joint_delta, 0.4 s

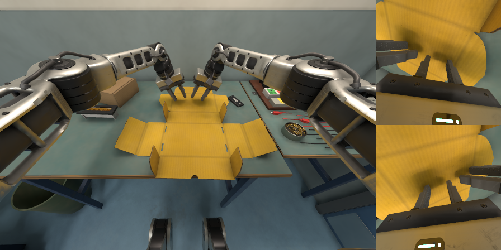R joints 88 10 -95 39 -71 70 -153, 630 -58 29, 11 36 -93, 0 93 36, 40. L joints 89 5 -98 34 -67 70 -154, 630 31 30, 10 -36 -93, 0 93 -36, 40. Torso joints 303. Base. Head -1 47. Camera 120 -1 376, 68 -1 -73, -2 -100 0

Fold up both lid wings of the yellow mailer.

R508500485506486509514500 L506487487490488511505500
